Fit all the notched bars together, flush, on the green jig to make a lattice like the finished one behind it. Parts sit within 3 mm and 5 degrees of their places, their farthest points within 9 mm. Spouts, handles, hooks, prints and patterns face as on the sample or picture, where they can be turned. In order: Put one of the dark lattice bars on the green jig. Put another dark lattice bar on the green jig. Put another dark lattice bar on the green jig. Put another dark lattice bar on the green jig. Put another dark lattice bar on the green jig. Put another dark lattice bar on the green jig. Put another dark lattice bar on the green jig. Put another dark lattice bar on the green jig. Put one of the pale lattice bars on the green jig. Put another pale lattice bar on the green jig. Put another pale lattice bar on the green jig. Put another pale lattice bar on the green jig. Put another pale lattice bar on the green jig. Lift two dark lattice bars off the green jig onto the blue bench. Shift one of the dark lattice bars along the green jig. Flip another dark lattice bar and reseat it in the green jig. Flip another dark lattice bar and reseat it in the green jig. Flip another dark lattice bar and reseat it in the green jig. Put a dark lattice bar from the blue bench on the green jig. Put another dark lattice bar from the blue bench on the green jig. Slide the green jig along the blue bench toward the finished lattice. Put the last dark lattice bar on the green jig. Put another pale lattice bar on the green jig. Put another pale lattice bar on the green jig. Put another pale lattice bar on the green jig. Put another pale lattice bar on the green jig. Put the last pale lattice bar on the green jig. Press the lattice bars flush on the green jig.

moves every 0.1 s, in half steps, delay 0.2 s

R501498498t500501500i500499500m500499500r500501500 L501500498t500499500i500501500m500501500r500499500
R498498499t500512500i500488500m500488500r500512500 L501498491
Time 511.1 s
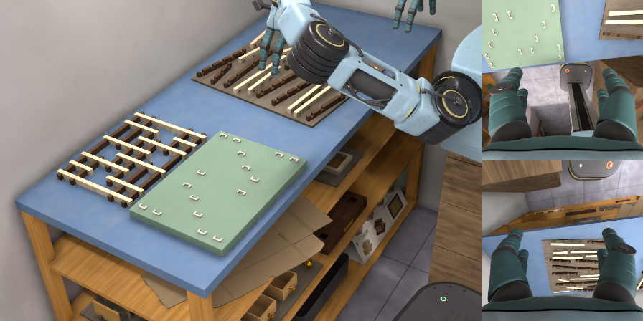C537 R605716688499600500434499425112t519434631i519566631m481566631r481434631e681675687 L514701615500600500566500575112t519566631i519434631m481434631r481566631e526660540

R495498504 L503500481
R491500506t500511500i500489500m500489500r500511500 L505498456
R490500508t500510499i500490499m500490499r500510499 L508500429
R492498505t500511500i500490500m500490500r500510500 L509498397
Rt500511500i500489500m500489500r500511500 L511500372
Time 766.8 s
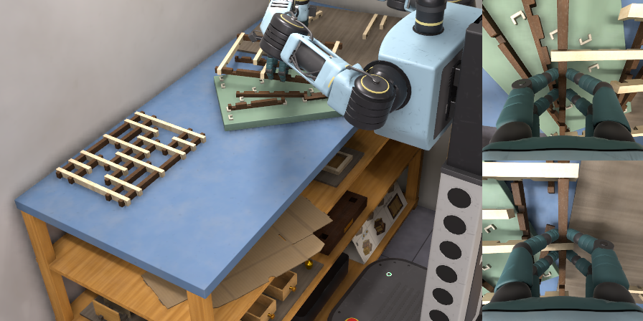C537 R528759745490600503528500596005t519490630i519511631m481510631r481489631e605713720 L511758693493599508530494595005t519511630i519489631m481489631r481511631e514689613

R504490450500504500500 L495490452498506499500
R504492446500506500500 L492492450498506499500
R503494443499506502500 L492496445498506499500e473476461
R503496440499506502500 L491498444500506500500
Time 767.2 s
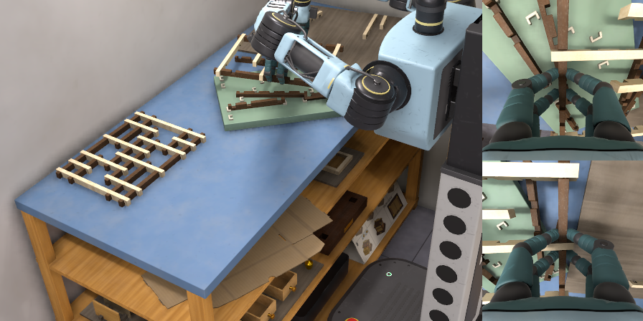C537 R528757739491600503531500595005t519490630i519511631m481510631r481489631e607713720 L510757686493599508532494595005t519511630i519489631m481489631r481511631e509685608

R503496436499506502500 L491498440500506500500
R504498434498506499500 L492498438500506500500
R504498431498506499500 L491498437500508500500
R503498428498506499500 L490498434498508499500
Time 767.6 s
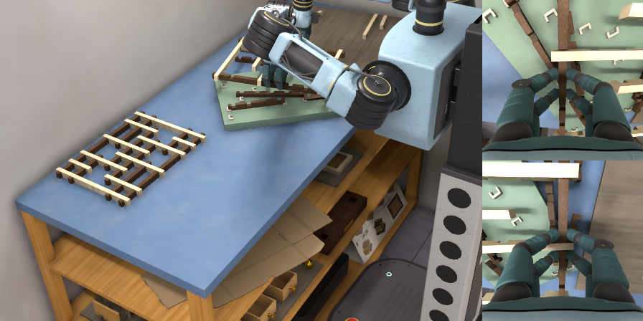C537 R529757730490599503534500594005t519489630i519511631m481510631r481489631e609714721 L509757678494599509535494593005t519511630i519489631m481489631r481511631e504681601

R503498428500508500500 L488500433498508499500
R503498426500508500500 L489500431498508499500
R504498424500508500500 L489498431500508500500
R505498422500508500500 L490498430500508500500
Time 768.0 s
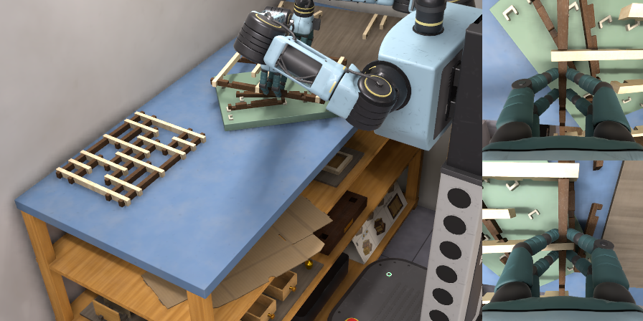C537 R529757719491600504538500593005t519489630i519511631m481510631r481489631e609715720 L507757668494599509539494592005t519511630i519489631m481489631r481511631e499678593

R505496422498508499500 L490498430500508500500
R505498422498508499500 L490498430500508500500
R503498421 L489500429498508499500
R503498421500506500500 L489500429498508499500
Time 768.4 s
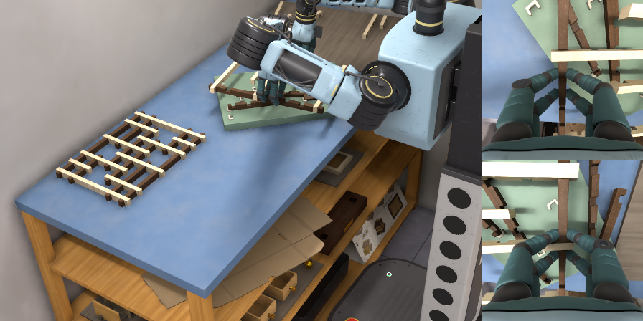C537 R530757708491600504542500591005t519490630i519511631m481510631r481489631e608717720 L505757658494599509543494590005t519511630i519489631m481489631r481511631e496676583

R503498421499508502500 L489500429498508499500e489492439
R505498422499508502500 L490498430500508500500
R505498422497508501500 L490498430500508500500
R504496424498506499500 L491498432500508500500
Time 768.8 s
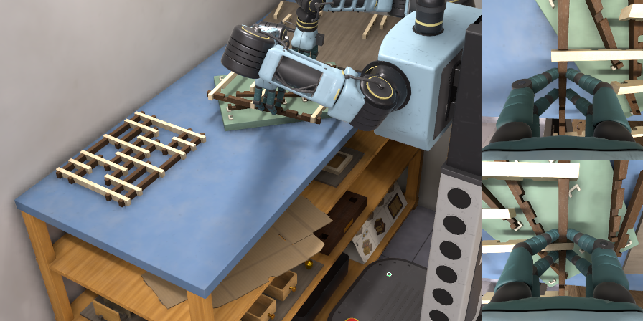C537 R530757696491599505546500589005t519490630i519511631m481510631r481489631e605718719 L503757647495599509547494588005t519511630i519489631m481489631r481511631e493675573

R503498426498506499500 L490500434499508502500
R503498428500506500500e467494488 L490500434499508502500
R503498428500506500500e467492488 L491500437497508501500
R504498431500506500500e465490487 L492498438498508499500
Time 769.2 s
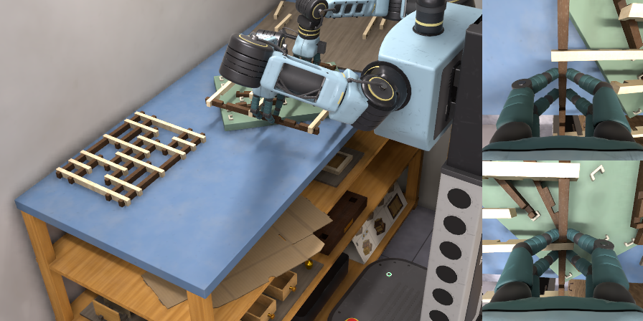C537 R530757684492600504549500587005t519490630i519511631m481510631r481489631e601719717 L502757636495599510550494586005t519511630i519489631m481489631r481511631e492674562

R504498434498506499500e465488487 L493498441498508499500e498520437
R503498436498506499500e467482488 L493500444500506500500e499530435
R504498438499506502500e468484487 L493500448500506500500t500483492i500531480r500470481e499530438
R503498443499506502500 L493500448500506500500e503528443
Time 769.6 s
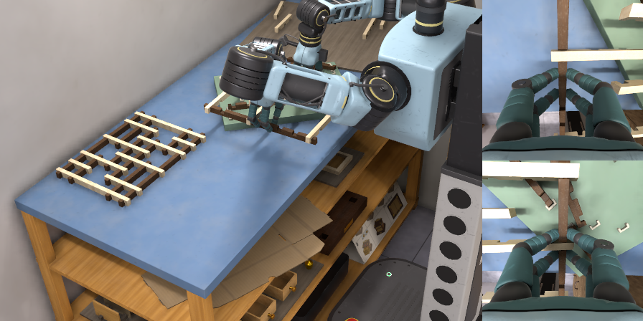C537 R530757674492600505553500585005t519490630i519511631m481510631r481489631e596718715 L500757627496599510554494584005t519511630i519489631m481489631r481511631e492675552

R504498446 L494498454e504530446
R504498450500504500500 L495498456499506502500e505534448
R504498453500504500500 L495498459
R504498457500504500500e474490486 L495500463499504502500
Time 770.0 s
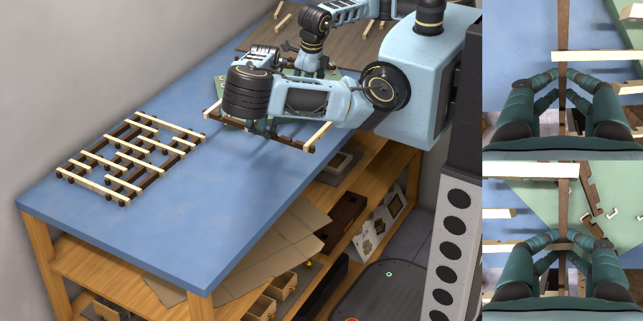C537 R530756665492600505555501583005t519490630i519511631m481510631r481489631e591716713 L499757619496599510556494582005t519511630i519489631m481489631r481511631e492680542

R503498462e475482487 L497500467498504499500
R504498467500502500500e481476493 L497500472498504499500
R503498473 L499498476
R504498479499502502500 L500498481
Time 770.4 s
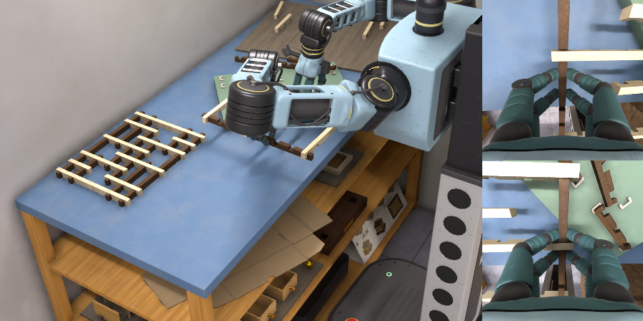C537 R530756658492600505557500582005t519490630i519511631m481510631r481489631e586715710 L498757613496599510558494581005t519511630i519489631m481489631r481511631e493684534

R502498485 L500498486500502500500
R502498489 L501498491
R502500494500500500500 L502498494
hold
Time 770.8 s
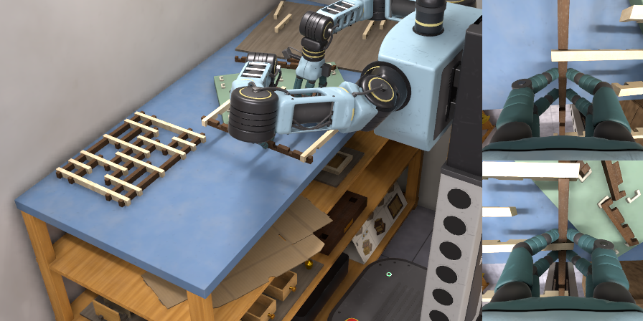C537 R531756655492600505558500581005t519490630i519511631m481510631r481489631e584713709 L497757610497599510559494580005t519511630i519489631m481489631r481511631e495686531

hold
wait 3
R503498502 L503498502
R505500503 L504498505
hold
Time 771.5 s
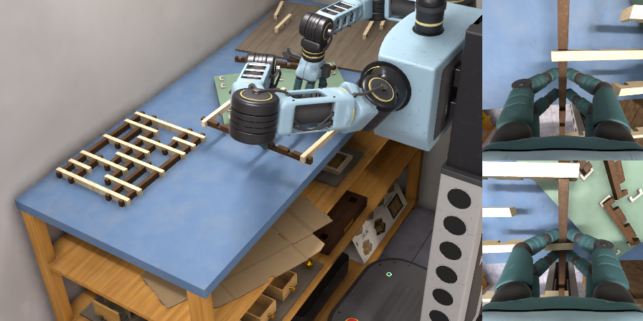C537 R530757654492600505558500581005t519490630i519511631m481510631r481489631e584713709 L497757610497599510559494580005t519511630i519489631m481489631r481511631e495686530

hold
hold
R502498501
hold
Ri500471483m500471481r500530481
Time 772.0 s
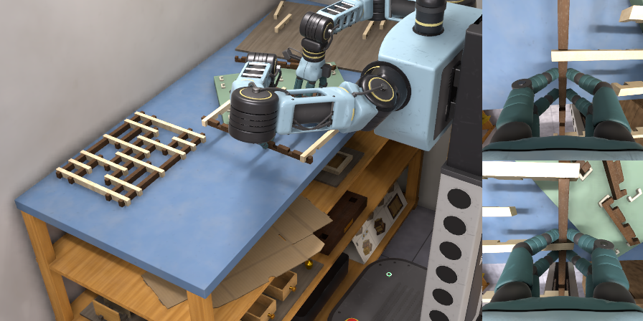C537 R531757655492600505558500581005t519490630i519511631m481510631r481489631e584714709 L497757610497599510559494580005t519511630i519489631m481489631r481511631e495686530

hold
B500501500
B500502500
L503498499502502501500 B500503500
B500505501
B499506501
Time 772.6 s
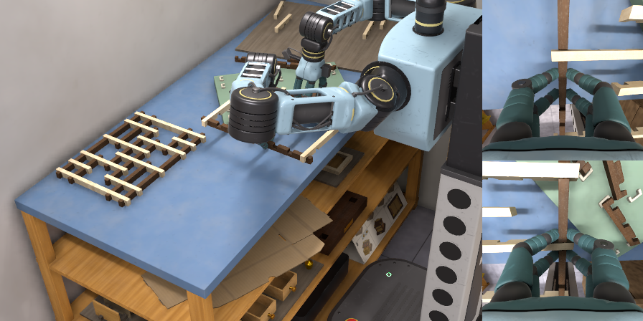C537 R530757655492600505558500581005t519490630i519511631m481510630r481489631e584714709 L497757610497599510559494580005t519511630i519489631m481489631r481511631e494686530

B499507501
B499508501
B500509501
B500509501
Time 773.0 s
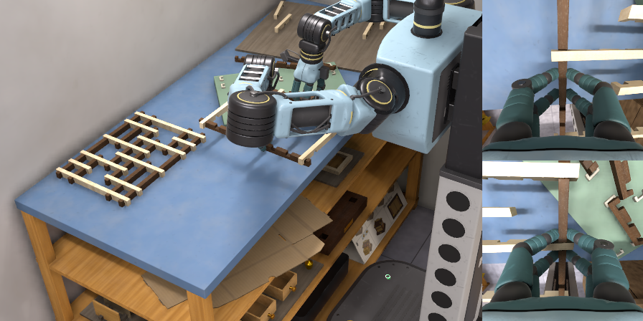C537 R529757652492600505558500581005t519490630i519511631m481510630r481489631e582714707 L496757607496599510560494580005t519511630i519489631m481489631r481511631e494686528

B499509501
B499510501
B499511501
Lt500484493m500531480 B500511501
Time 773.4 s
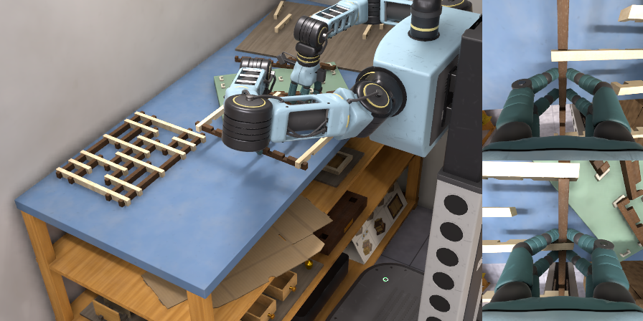C537 R527757649492600505558500582005t519490630i519511631m481510630r481489631e580714704 L493757604496599510559494580005t519511630i519489631m481489631r481511631e492686524

B499511501
B499511501
B499511501
B500511502
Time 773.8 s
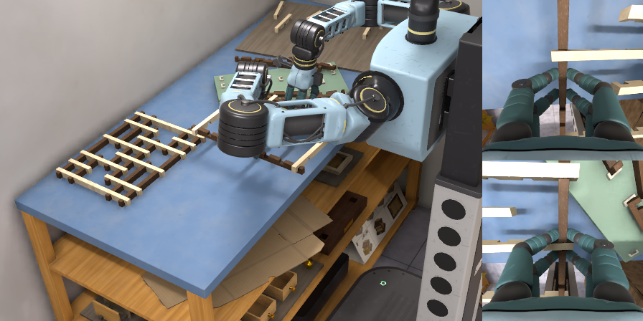C537 R524757645492600505558500582005t519490630i519511631m481510630r481489631e577714700 L491757600496599510559494581005t519511630i519489631m481489631r481511631e490686520

B499510502
B499509501
B499508500
B500508501
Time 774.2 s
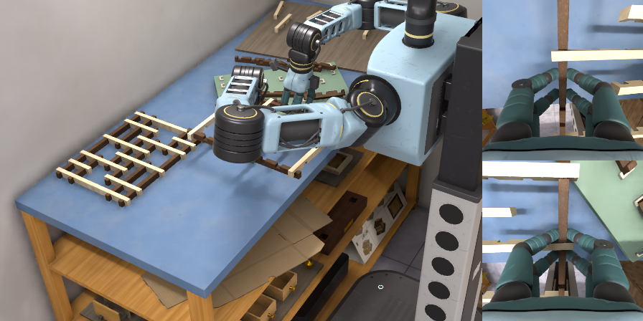C537 R521757640492600505557500582005t519490630i519511631m481510630r481489631e574714696 L489757595496599510559494581005t519511630i519489631m481489631r481511631e488686516

B500507501
B500505501
B500504500
B500503500
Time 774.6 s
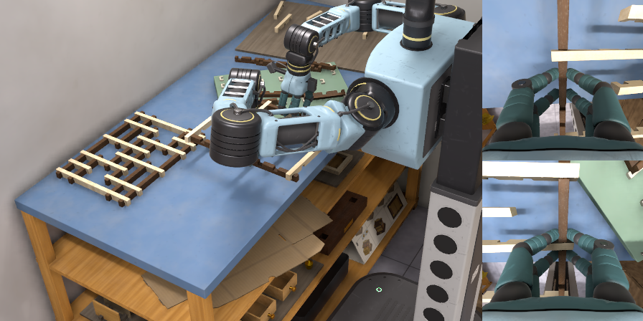C537 R520757638492600505557500582005t519490630i519511631m481510630r481489631e572714693 L487757593496599510559494581005t519511630i519489631m481489631r481511631e486686513

hold
hold
B499501500
B499502501
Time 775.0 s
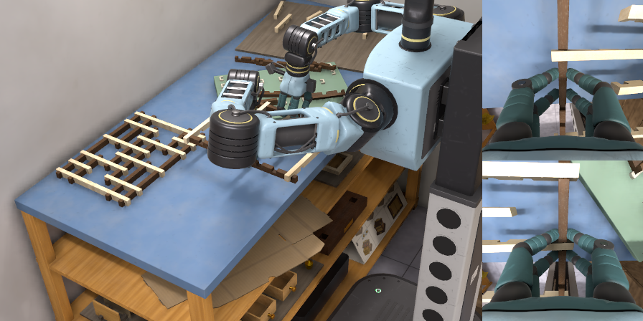C537 R519757637492600505557500582005t519490630i519511631m481510630r481489631e572714692 L486757592496599510559494581005t519511630i519489631m481489631r481511631e485686512

B500504501
B500505501
B500506500
B499506500
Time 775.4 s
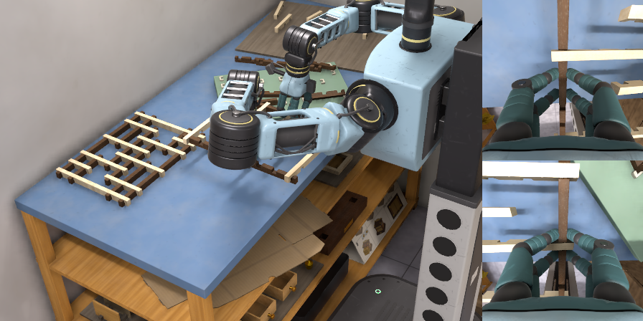C537 R519757636492600505557500582005t519490630i519511631m481510630r481489631e571714691 L486757591496599510558494581005t519511630i519489631m481489631r481511631e485686511

B499507501
B499508501
B500510501
B500510501
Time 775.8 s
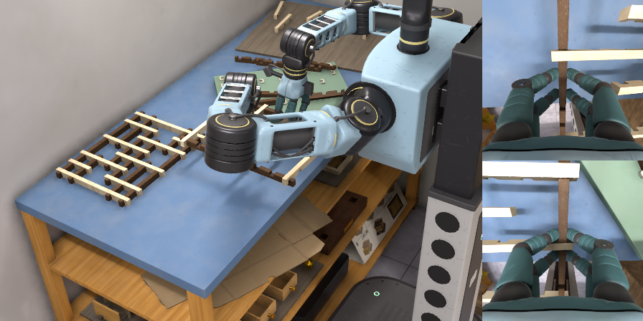C537 R517757633492600505557500582005t519490630i519511631m481510630r481489631e570714689 L485757588496599510558494581005t519511630i519489631m481489631r481511631e484686508

B499511501
B499511501
B499511501
B499511502
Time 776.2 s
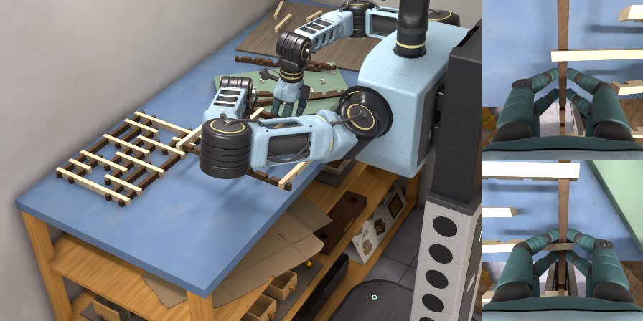C537 R515757629492600505557500582005t519490630i519511631m481510630r481489631e567714685 L482757584496599510558494581005t519511630i519489631m481489631r481511631e482686504

B499511502
B500511501
B500510501
B499510501
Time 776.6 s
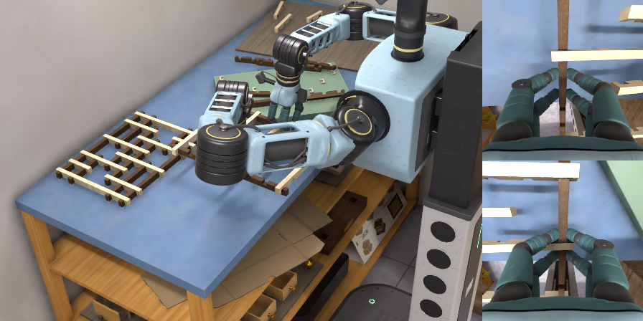C537 R512757625492600505556500583005t519490630i519511631m481510630r481489631e564714681 L480757580496599510558494582005t519511630i519489631m481489631r481511631e480686500

B499509501
B499508501
B500507501
B500507501
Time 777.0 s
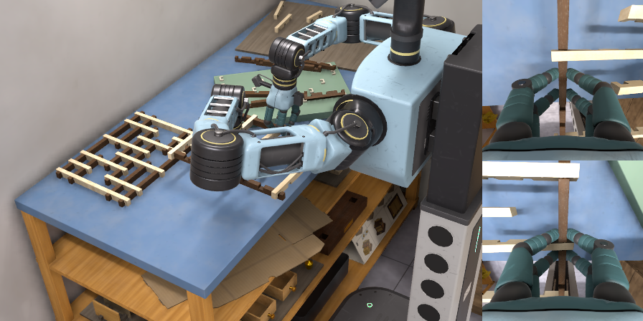C537 R510757621492600505556500583005t519490630i519511631m481510630r481489631e562714678 L478757576496599510557494582005t519511630i519489631m481489631r481511631e478686496

B500506500
B499505500
hold
B500502501
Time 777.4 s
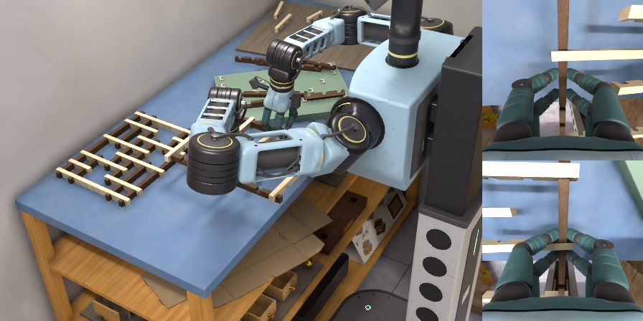C537 R508757619492600505556500583005t519490630i519511631m481510630r481489631e560714675 L476757574496599510557494582005t519511630i519489631m481489631r481511631e477686493

hold
B500502500
B500504500
B500506500
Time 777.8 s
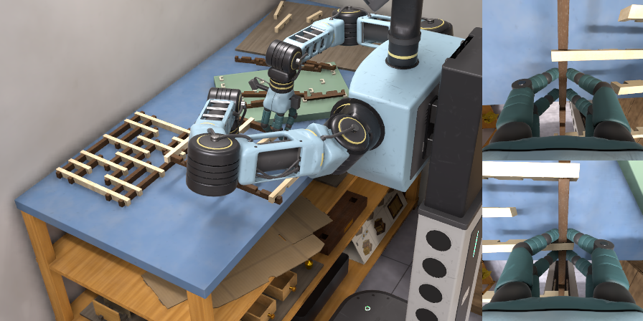C537 R508757618492600505556500583005t519490630i519511631m481510630r481489631e560714674 L476757573496599510557494582005t519511630i519489631m481489631r481511631e476686492

B499508501
B499509501
B499510501
B499509501
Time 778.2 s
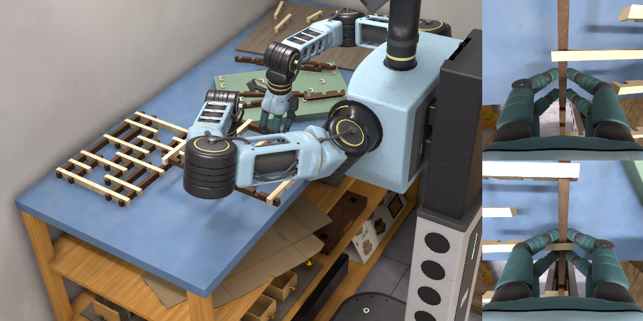C537 R507757616492600505556500583005t519490630i519511631m481510630r481489631e558714672 L475757570496599510557494582005t519511630i519489631m481489631r481511631e475686491

B499508501
B500507501
hold
hold
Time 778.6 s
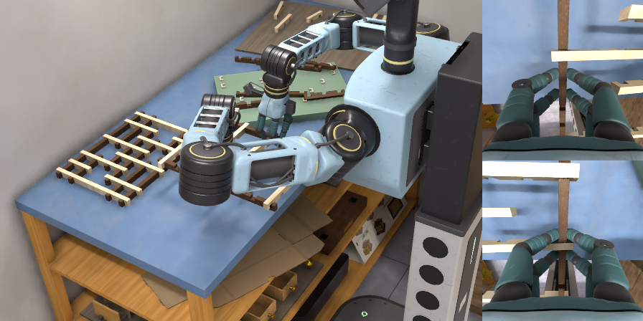C537 R505757612492600505555500583005t519490630i519511631m481510630r481489631e556714669 L473757567496599510557494582005t519511630i519489631m481489631r481511631e474686487

hold
hold
hold
hold
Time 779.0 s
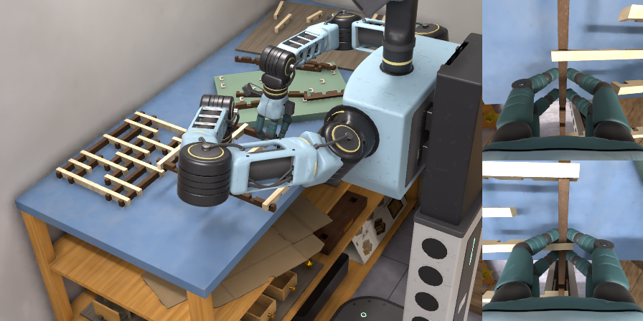C537 R504757612492600505555500583005t519490630i519511631m481510630r481489631e556714668 L472757566496599510557494582005t519511630i519489631m481489631r481511631e473686486

R500504500 L503502499
R502510501 L502504501
R501518503 L502512501
R500524504502500501500 L501520503e494512510
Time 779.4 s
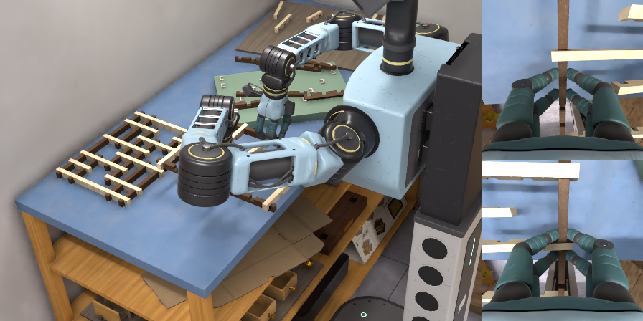C537 R504757612492600505555500583005t519490630i519511631m481510630r481489631e556714668 L472757566496599510557494582005t519511630i519489631m481489631r481511631e473686486

R498530503 L498528503e491520513
R496536502i500471484 L497534505500500500500e490520512
R495540504 L497540505
R495542504 L497542505
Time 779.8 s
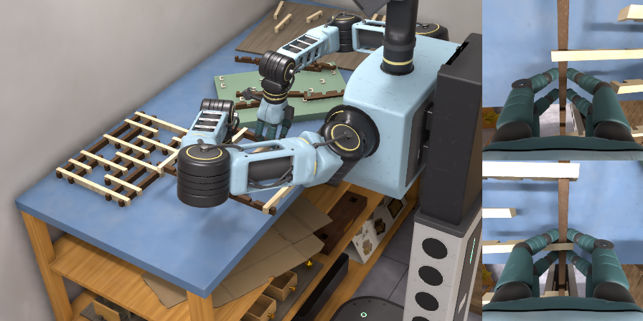C537 R504761613492600506555500583005t519490630i519511631m481510630r481489631e556715668 L472760567496599510557494582005t519511630i519489631m481490631r481511631e472688487

R497542505 L498542503
R497542505 L498542503
R497538505 L498538503
R498532503 L498534503
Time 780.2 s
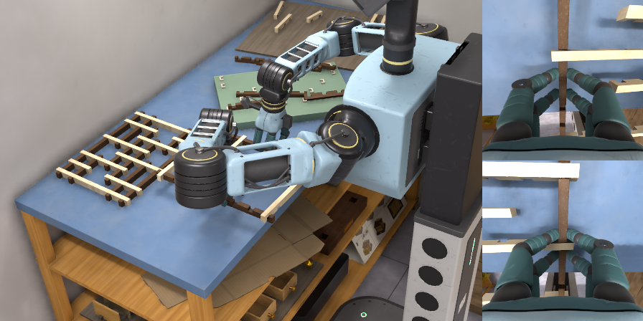C537 R503768613492600506555500583005t519490630i519511631m481510630r481489631e556717668 L471767567496599510556494582005t519511630i519489631m481490631r481511631e471690489

R499526502 L498524503
R499518502 L499518502
R500512500499500502500 Le497514505
R502508501 L502508501e498516503
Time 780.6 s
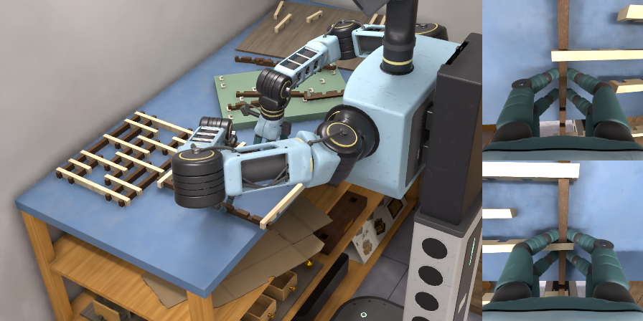C537 R502773614492600506555499583005t519490630i519511631m481510630r481489631e557720667 L470773568496599510556494582005t519511630i519489631m481490631r481511631e470692491

R502506501 L503508499e498516499
R502508501 L503508499e498514506
R503508499 L503508499e498508506
R503508499t500514493i500478489m500477487r500524487 L503506499t500488495i500524487m500524487r500476487e498502506
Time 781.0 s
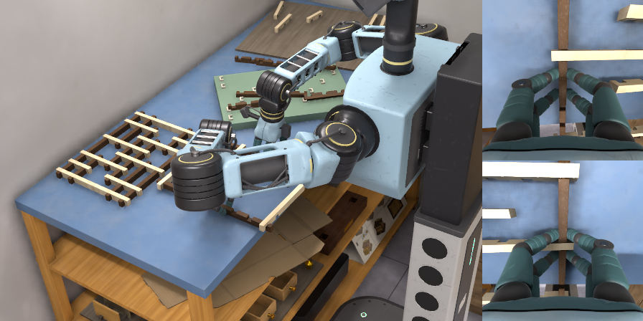C537 R502775614492600505556500583005t519490630i519511631m481510630r481489631e557721667 L470774568496599510557494582005t519511630i519489631m481490631r481511631e469694491

Rt500505498i500492497m500492496r500509496 Lt500496498i500509496m500509496r500491496e500502504
Rt500499500i500501500m500501500r500499500 Lt500501500i500499500m500499500r500501500
Rt500497500i500503500m500503500r500497500 Lt500503500i500497500m500497500r500503500
Rt500495500i500505500m500505500r500495500 L502500501t500505500i500495500m500495500r500505500
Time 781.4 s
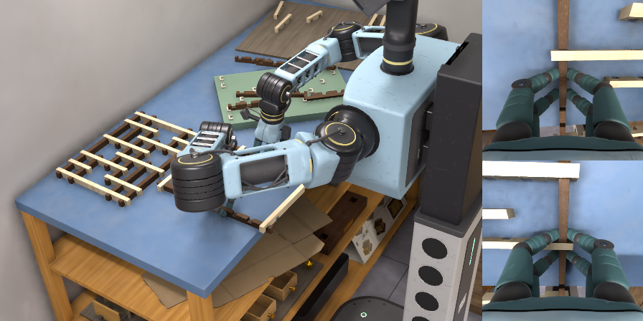C537 R502776614492599505556500583007t519489630i519512631m481511631r481488631e557721667 L470775568496599510557494582007t519512630i519489631m481489631r481512631e469694491

Rt500493500i500507499m500508500r500493500 Lt500507500i500493500m500492500r500507500
Rm500508500r500493500 Lt500505500m500492500
Ri500503500m500508501r500493501 Li500496500m500492500r500503500
Rm500506501r500495500 Li500499500m500493501
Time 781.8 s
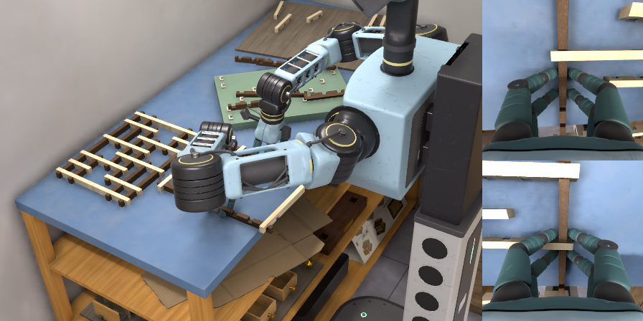C537 R502776614492600505555500583018t519483630i519518631m481515630r481483631e557721667 L470775568496599510557494582019t519518631i519483631m481485630r481517631e469694491

Rm500505501
hold
R503494499r500501500 L503494499
R504488500m500503501r500503500 L503488499
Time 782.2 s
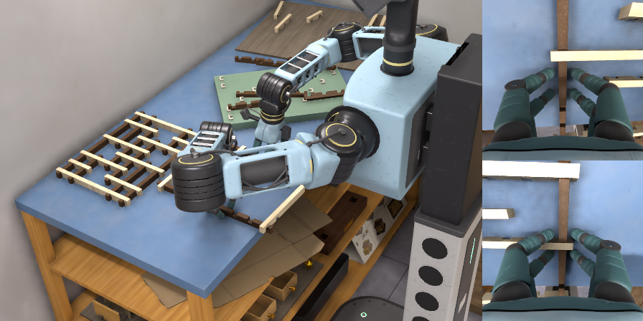C537 R502776614492600505555500583023t519481631i519520631m481520631r481478631e557721667 L470775568496599510557494582022t519519631i519481631m481480630r481519631e469694491

R504476500m500502501 L504476498
R506464499m500498500 L505464496m500502500
R507448497m500497500 L504448493m500503500
R508434495 L504434493
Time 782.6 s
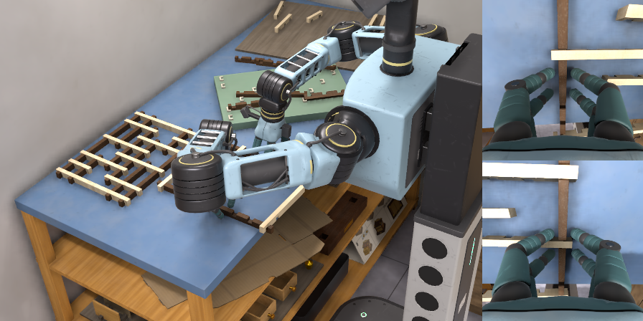C537 R502774614492599505555500583023t519481631i519519631m481523631r481480631e557721668 L470773568496599510557494582022t519519631i519481631m481477631r481519631e469694490

R507420497m500498500 L503420495m500502500
R504412498 L504412498
R503414499m500499500 L503414499m500501500
R503422499e488452500 L502422501
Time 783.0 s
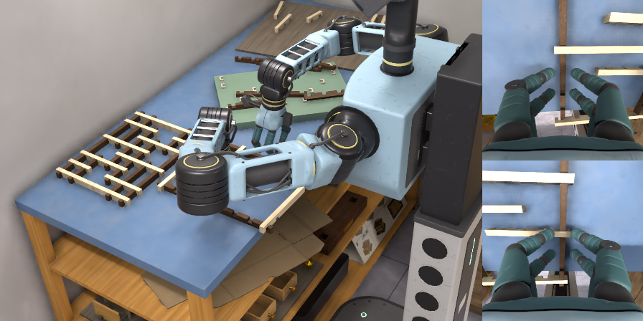C537 R503764613491599505555500583023t519481631i519519631m481520631r481481631e557717668 L471763567496599510557494582022t519519631i519481631m481480631r481519631e471692487

R503440499e493452503 L502438501
R504456500e494456501 L502456501
R503474502 L503474499497500501500
hold
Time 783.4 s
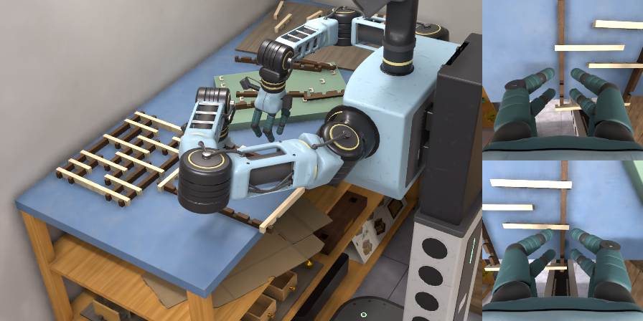C537 R503752613491599505555500583023t519481631i519519631m481519631r481481631e555710668 L471752567496599510557494582022t519519631i519481631m481481631r481519631e473689485

R502494501
hold
hold
hold
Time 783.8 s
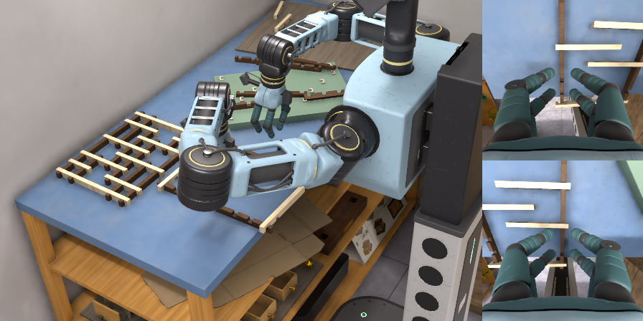C537 R503750613491599505555500583023t519481631i519519631m481519631r481481631e555707669 L471749567496600509557495582022t519519631i519481631m481481631r481519631e473688486

R505500508t500499501i500499500m500499500
R504500519t500503499i500493498m500493498r500505499
R509500541499498497500t500502501i500499500m500499500r500501501
R511500564499496497500t500504499i500493498m500493498r500506499
R516500593499494497500t500500501i500502501m500502501r500499501
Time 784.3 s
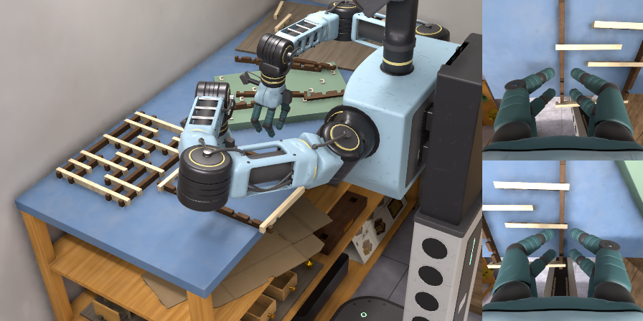C537 R503750615491599505555500583019t519481631i519517631m481517631r481482630e555707669 L471749567496600509557495582022t519519631i519481631m481481631r481519631e473688486

R519498614498492499500
R521498630499492497500
R523498638499490497500i500502500
R523500643499490497500
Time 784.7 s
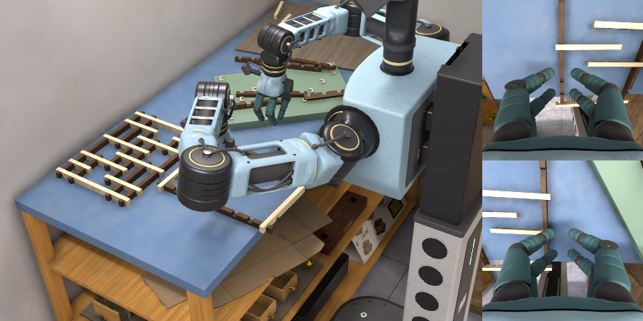C537 R505750629493600504553500585018t519482631i519517631m481516631r481483631e564707675 L471749567496599509557495582022t519519631i519481631m481481631r481519631e473688486

R523500645499490497500m500501500
R523498645499492497500
R523498645499492497500
R523498645500492496500
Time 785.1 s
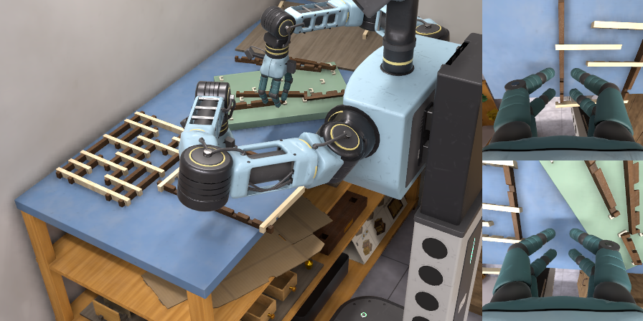C537 R508750651494600502548501588020t519482631i519518631m481518631r481482631e578707681 L471749567496600509557495582022t519519631i519481631m481481631r481519631e473688486

R523500645500490496500
R523498645502490497500
R524498644501490498500
R524500644501490498500
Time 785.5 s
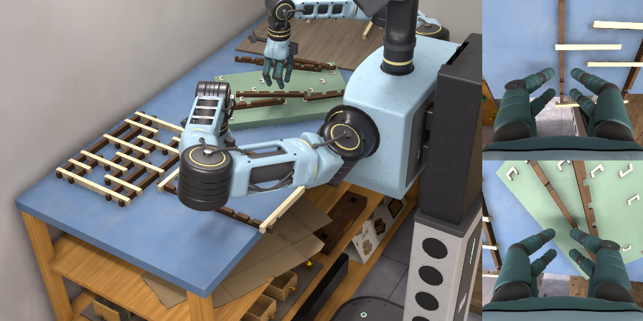C537 R512750673497600501544501590020t519482631i519518631m481518631r481482631e588706683 L471749567496600509557495582022t519519631i519481631m481481631r481519631e473688486

R524502644501490498500
R522510644500490496500
R521520642502492497500
R521534634502492497500
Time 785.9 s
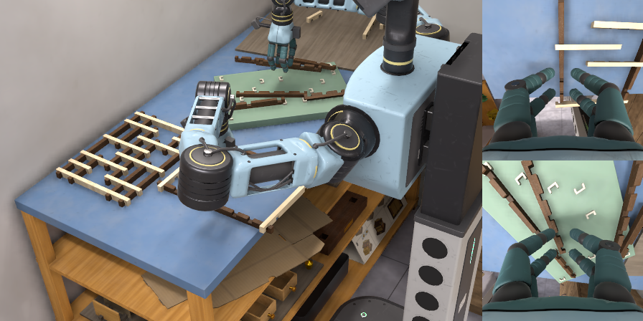C537 R515750696498600500539501592020t519482631i519518631m481518631r481482631e591706684 L471749567496600509557495582022t519519631i519481631m481481631r481519631e473688486

R520544624502492497500
R517548606
R514546590503494499500
R510538566503496499500
